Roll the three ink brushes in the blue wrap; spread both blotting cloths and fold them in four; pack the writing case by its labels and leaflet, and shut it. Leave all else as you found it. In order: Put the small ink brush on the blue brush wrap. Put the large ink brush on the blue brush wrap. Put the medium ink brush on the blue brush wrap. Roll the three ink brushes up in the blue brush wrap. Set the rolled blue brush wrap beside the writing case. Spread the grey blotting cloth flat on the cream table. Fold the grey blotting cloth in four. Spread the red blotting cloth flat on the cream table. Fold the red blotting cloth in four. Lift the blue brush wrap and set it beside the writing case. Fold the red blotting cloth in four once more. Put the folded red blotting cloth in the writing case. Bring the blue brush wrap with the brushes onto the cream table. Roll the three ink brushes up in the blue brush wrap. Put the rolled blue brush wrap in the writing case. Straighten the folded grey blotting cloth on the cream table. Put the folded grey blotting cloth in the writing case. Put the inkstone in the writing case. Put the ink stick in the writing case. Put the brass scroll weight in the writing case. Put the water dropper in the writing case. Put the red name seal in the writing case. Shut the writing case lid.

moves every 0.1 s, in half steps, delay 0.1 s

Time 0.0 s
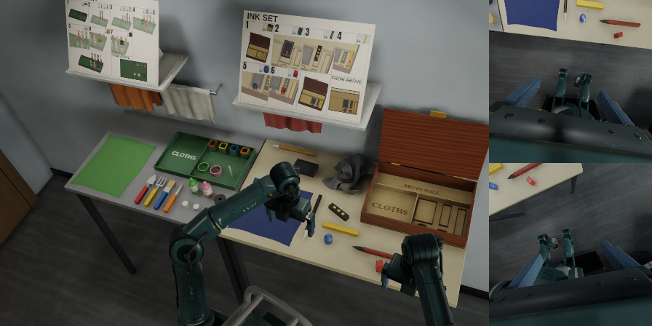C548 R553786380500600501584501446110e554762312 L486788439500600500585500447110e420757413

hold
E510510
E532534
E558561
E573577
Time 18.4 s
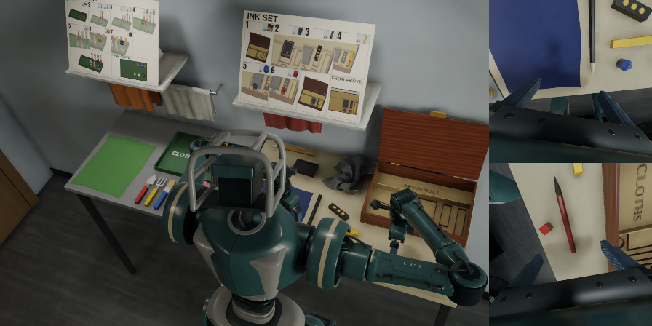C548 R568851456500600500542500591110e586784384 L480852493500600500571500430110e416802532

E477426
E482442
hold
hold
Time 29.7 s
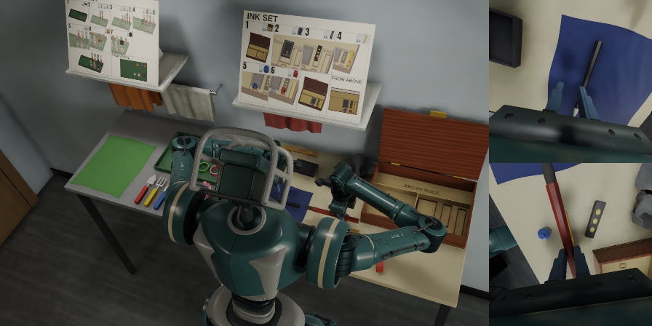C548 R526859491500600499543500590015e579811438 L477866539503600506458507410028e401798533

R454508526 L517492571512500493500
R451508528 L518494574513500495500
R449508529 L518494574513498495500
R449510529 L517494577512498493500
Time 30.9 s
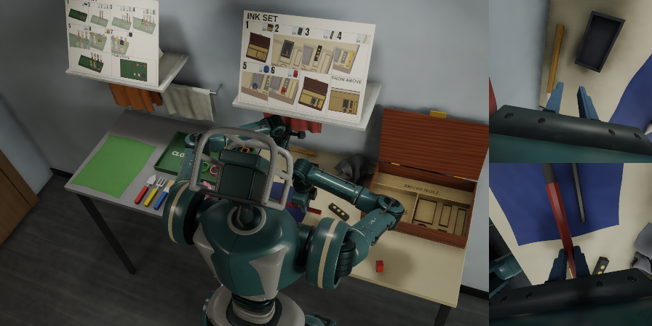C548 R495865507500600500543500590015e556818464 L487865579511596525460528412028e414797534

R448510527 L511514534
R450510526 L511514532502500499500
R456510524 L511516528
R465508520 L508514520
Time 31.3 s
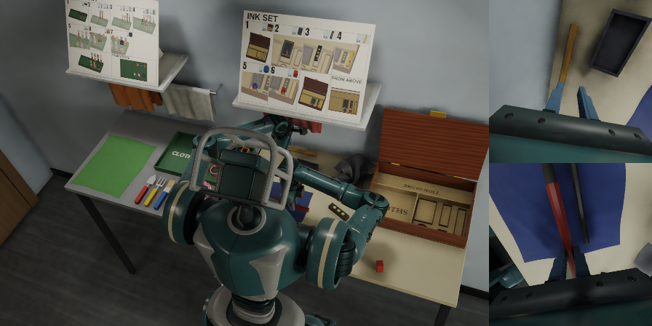C548 R485867513501600500543500590015e546819470 L489868586512596526460528413028e421799532

R474506515 L506510515
R486502508 L504504509
R494500502
hold
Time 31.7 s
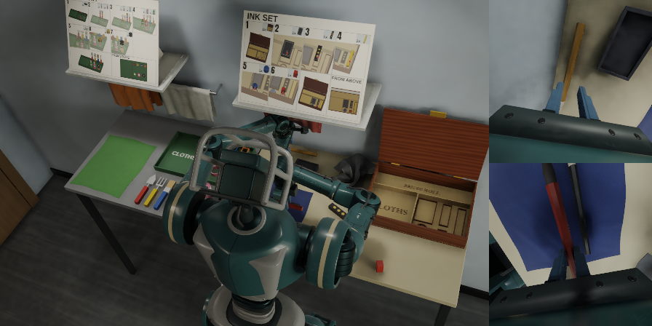C548 R482868515500600500543500590015e543819471 L490869588512596526460528413028e423800532

hold
hold
hold
hold
R495506504 L501506504
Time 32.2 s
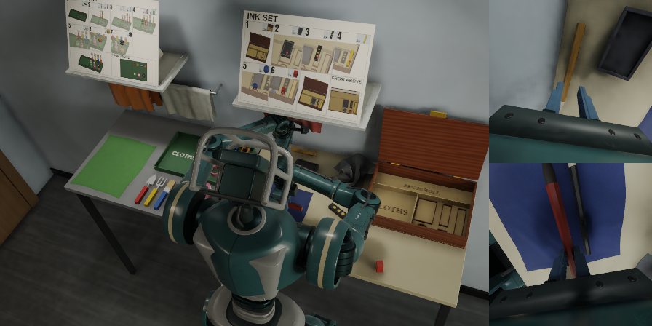C548 R482868515500600500543500590015e543819471 L490869588512596526460529413028e423800532

R491512510 L503510507
R486518514 L504516509500502500500
R487520516 L504518509
R488520513 L506518509
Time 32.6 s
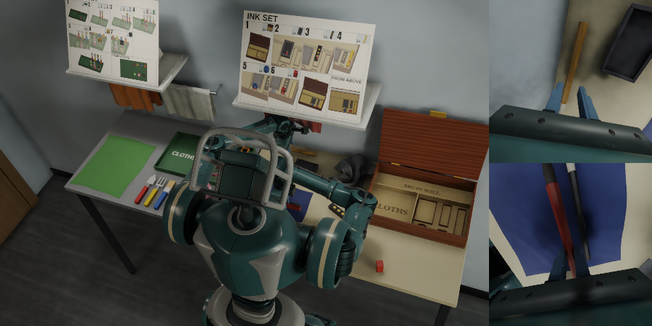C548 R479871517500600500543500590015e540820472 L491872589512596526460528413028e426801531

R491520510 L506516509502502499500
R494518507 L503516507
R495516504 L502516506
R499516503 L502514506
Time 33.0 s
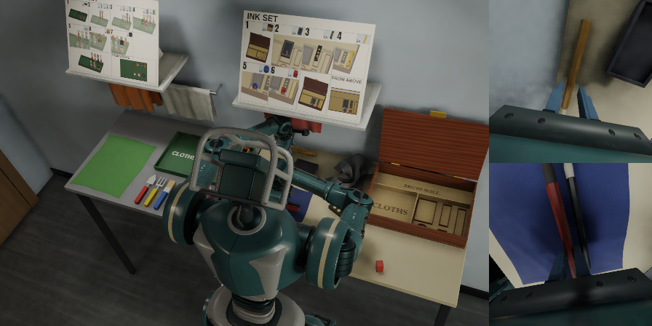C548 R478875519500600500543500590015e537821473 L491875591512596527459529414028e429803529

R501516502 L501512504
R501512502 L503510503
R498508501 L501506504
L501504502
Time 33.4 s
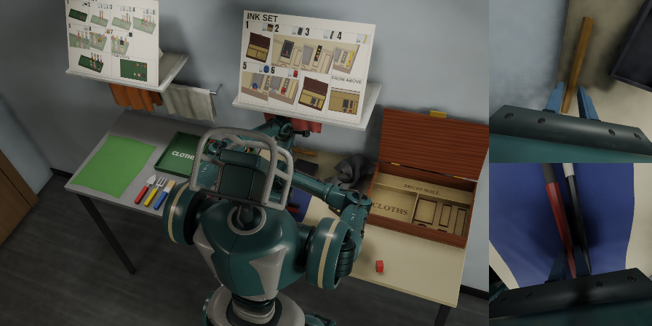C548 R478877519500600500543500590015e537822472 L492877592512596526459529414028e432804528

R500502500
L500502500
hold
hold
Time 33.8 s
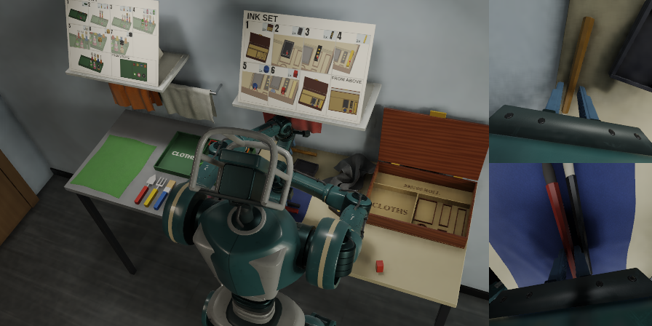C548 R478878519500600500543500590015e537822472 L492877592512596527459529414028e432804528

hold
hold
hold
hold
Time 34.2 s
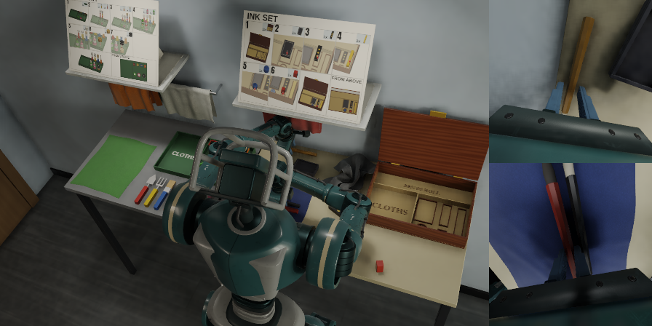C548 R478878519500600500543500590015e537822472 L492877592512596527459529414028e432804528

hold
hold
hold
hold
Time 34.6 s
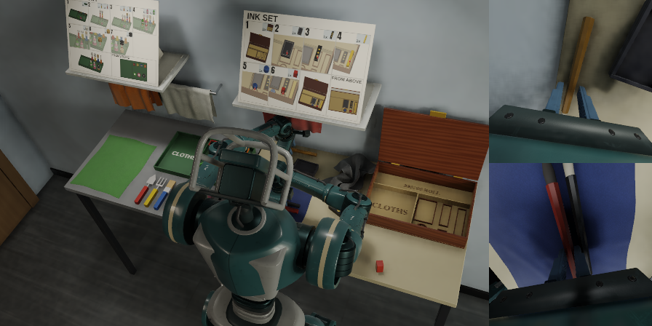C548 R478878519500600500543500590015e537822472 L492877592512596527459529414028e432804528

hold
R500500500500500500510 L500502500500500500472
R500500500500500500505
hold
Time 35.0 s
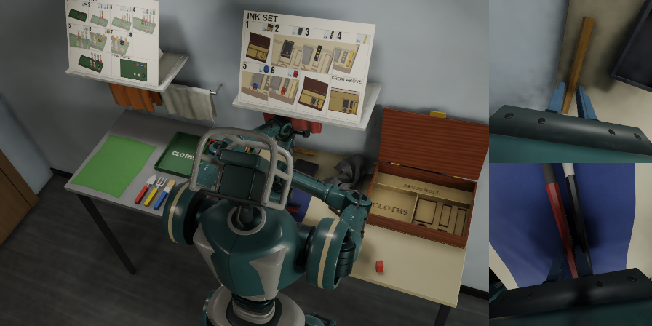C548 R478878519500600500543500590023e537822472 L492878592512596527459529414016e432804528

hold
L500502500
hold
hold
hold
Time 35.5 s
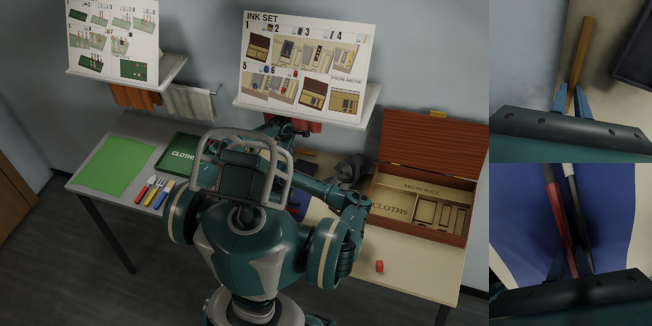C548 R478878519500600500543500590020e537822472 L492878592512596527459529414015e432804528

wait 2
R500490500 L499496496
R500480500 L496490491
R500472500 L495480487
R502470499 L492478486
R502470499 L492478484
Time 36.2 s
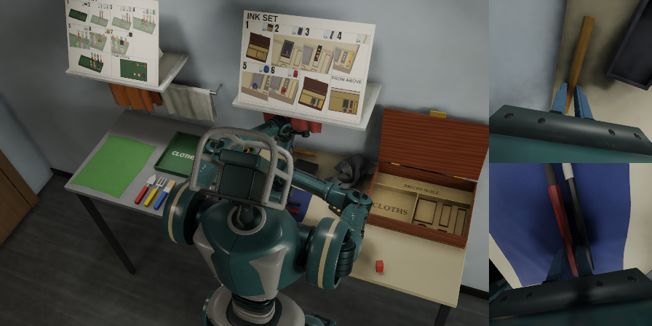C548 R478873519500600500543500590020e537820473 L491875590512596527459529414015e427803530

R506472498 L490482480
R519474493 L490484474498500501500e468484511
R536478488e539486491 L488486470496500501500
R557480482 L487486466496500501500
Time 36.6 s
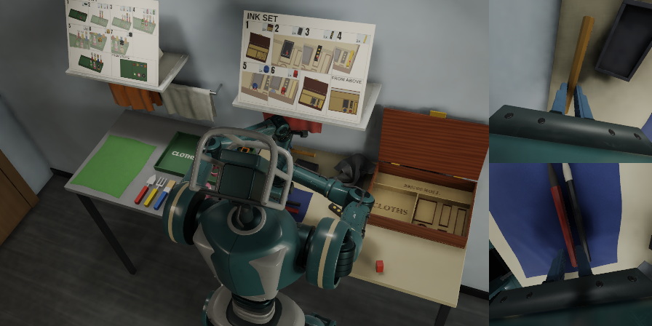C548 R480868518500600500543500590020e542818473 L489871585512596526459529414015e420800532

R573482478 L485490461494500502500
R573486478 L484492459494500502500
R564492482 L485494456493500503500
R547496488 L483496455493500503500
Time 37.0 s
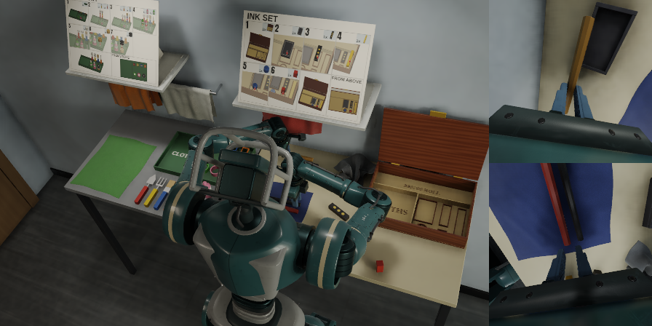C548 R496864513500600500543500590020e554816466 L486869576510597522459525412015e413799533

R534498493 L483500451493500503500
R527500498 L480500448493500503500
R527500498 L479500442493500503500e473494502
R525500499 L479500440491500504500e475492501
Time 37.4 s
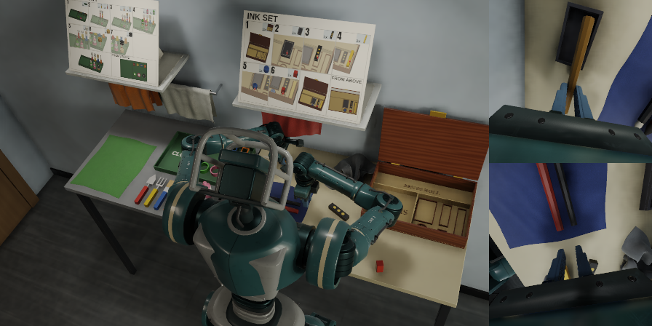C548 R502864513500600500543500590020e559816463 L482869567509598518458520411015e407798533

R525500497 L478502438491500506500
R523500499 L477502436491500504500
R521500498500500500503 L479502435491500504500
R520500501 L480500437489498504500
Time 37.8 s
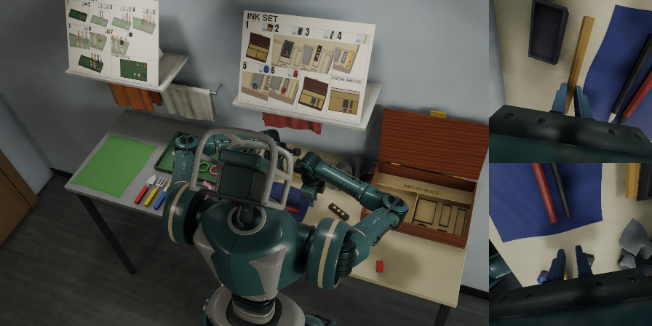C548 R507864512500600500543500590021e562815460 L477869553506599513458514410015e401798533

R518500502 L480500439489498504500
R516500502 L479500442491500504500
R513500501 L481500445493500505500
R511500502 L483500451493500505500
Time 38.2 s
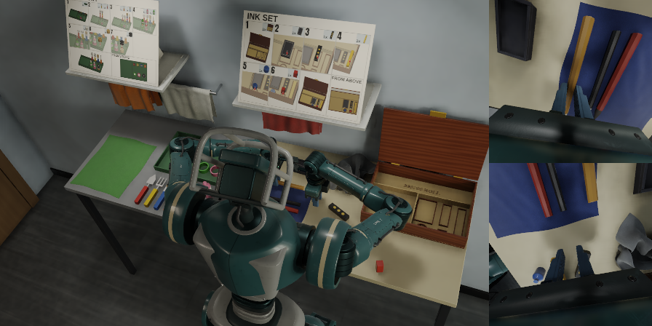C548 R510864512500600500543500590023e563815459 L473869541503600506458507409015e398799533

R511500502 L483500457493498503500e491496499
R508500503 L485500463494498502500
R506500504 L488502470496500501500
L491506476496500501500
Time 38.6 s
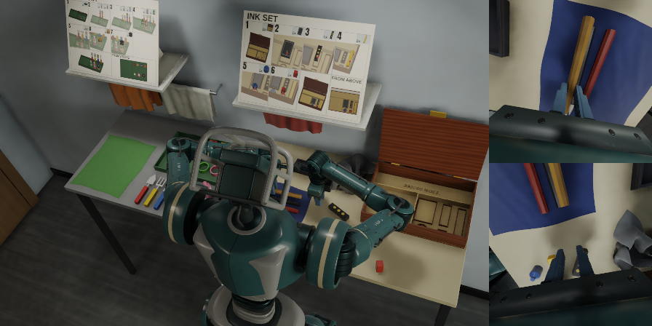C548 R512864513500600500543500590023e564814458 L470869532501600502459503409015e396798532

R501500504 L491510482496500501500
R502500506 L492516486
L495522487498498501500
R501500504 L496520491
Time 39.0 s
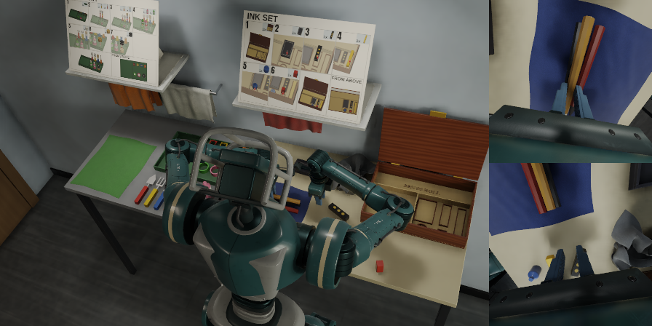C548 R513864514500600500543500590023e564814459 L468872529500600500459500409015e395800532

L498516494
L499508496
hold
hold
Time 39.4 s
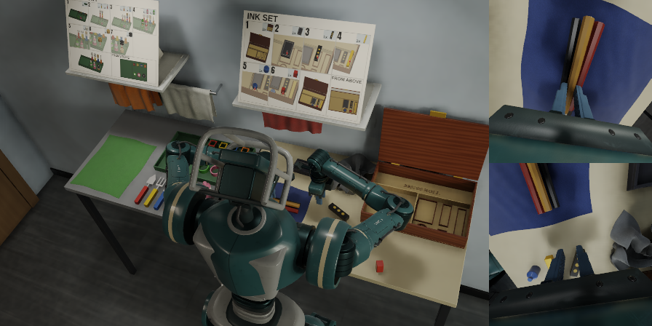C548 R513864514500600500543500590023e564814459 L468874527500600500460500408015e395801531

hold
hold
hold
hold
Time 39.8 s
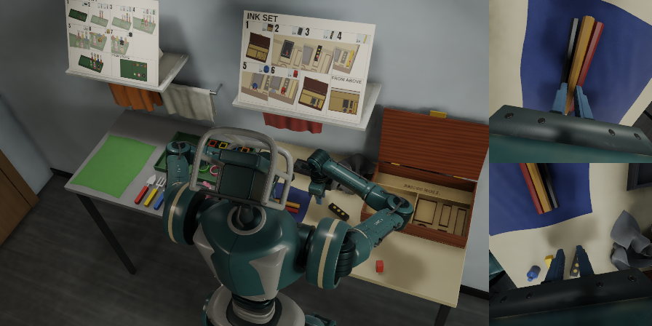C548 R513864514500600500543500590023e564814459 L468874527500600500460500408015e395801531

hold
hold
hold
hold
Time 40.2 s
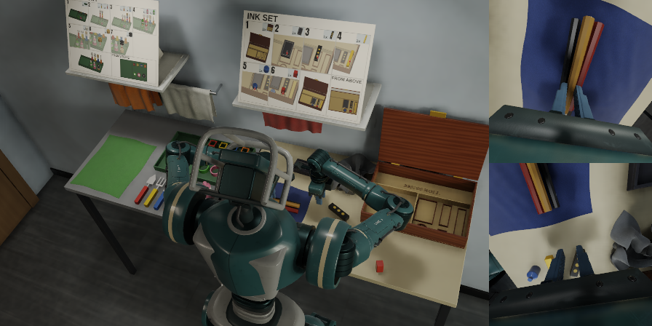C548 R513864514500600500543500590023e564814459 L468874527500600500460500408015e395801531

hold
L500502500
hold
L500502500
hold
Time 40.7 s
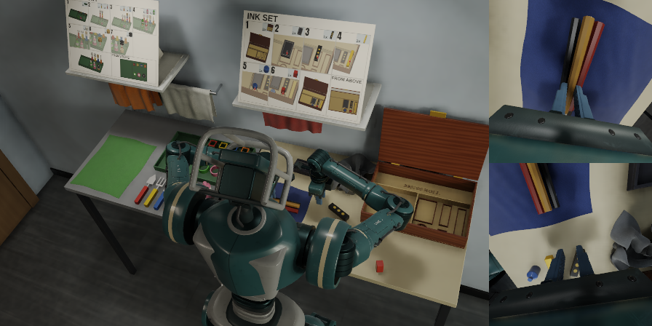C548 R513864514500600500543500590023e564814459 L468875527500600500460500408015e395801531

hold
hold
L500500500500500500510
L500500500500500500509
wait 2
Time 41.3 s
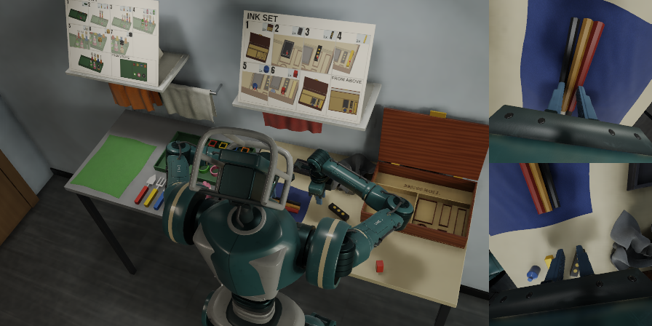C548 R513864514500600500543500590023e564814459 L468875527500600500460500408024e395801531

hold
hold
R494504511 L499488503
R487506522 L500476504
R479510530 L499472509500502500500
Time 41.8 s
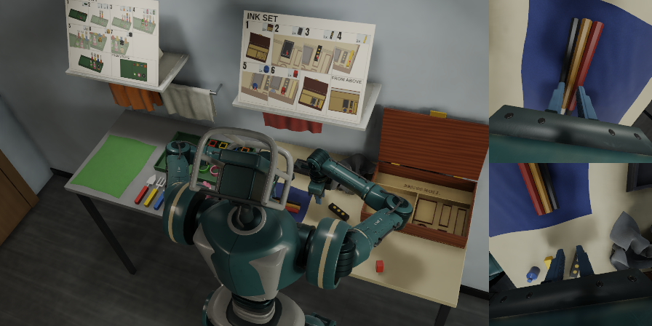C548 R512865516500600500543500590023e562814461 L468872528500600500460500408024e394800532

R477510530 L498478511
R474512532 L497488519
R472514532500500500503 L493498526
R468518534 L487508537
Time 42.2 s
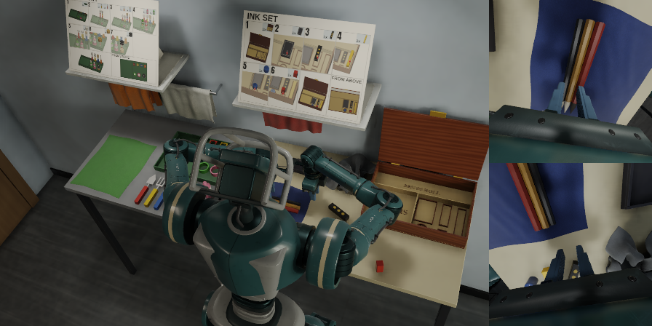C548 R507867523500600499543500590026e556815466 L467869532500600500459500409024e393799532

R466520535 L484512547500500500503
R464520534503498501500 L480514553
R466520533 L479514556
R469518529500498500500 L480514553
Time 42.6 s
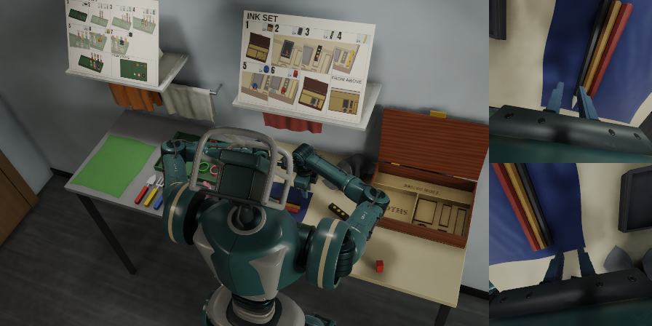C548 R499871530500600500542500591026e547816471 L463872542500600500459500409027e391799531

R472516526 L483512550
R476514522 L486510540
R483510517 L489508528
L495504515
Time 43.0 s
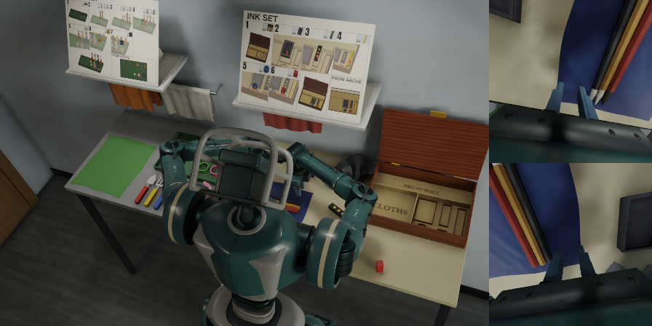C548 R494874535500600499542500591026e540816475 L460874551500600500459500409027e390799531

R497502503 L498502505
R500500500
hold
hold
R500506500 L501506502
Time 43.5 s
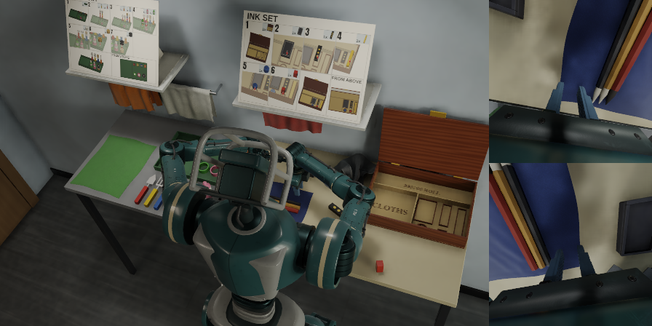C548 R494874535500600500542500591026e539816475 L460875551500600500459500409027e390800531

R500512500 L501512502e505498502
R500516500 L503516501
R501516502 L501516504
R499516503 L501516504
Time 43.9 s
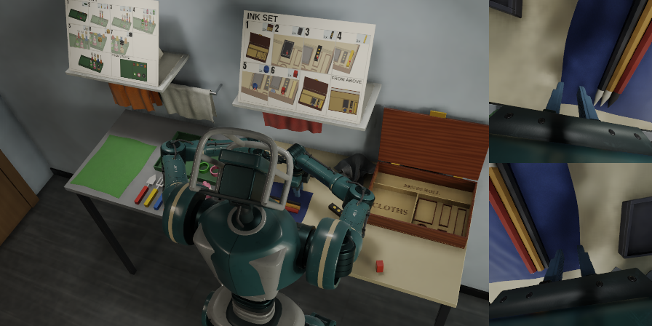C548 R494877535500600500542500591026e539817474 L460877552500600500459500409027e391800531

R498512501 L501512502
R500506500 L503506501
hold
hold
